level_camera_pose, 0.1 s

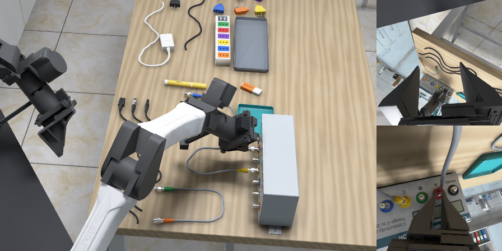R 169 1154 1067, 74 65 19, 4 -32 95, 10. L -284 1114 1016, 57 73 -37, -13 53 84, 75. Camera 1210, 2 71 70, 100 -2 0
R542789517574565519504468595010 L429778504557573463487553584075

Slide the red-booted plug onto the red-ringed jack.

R542789517573565519504468595000
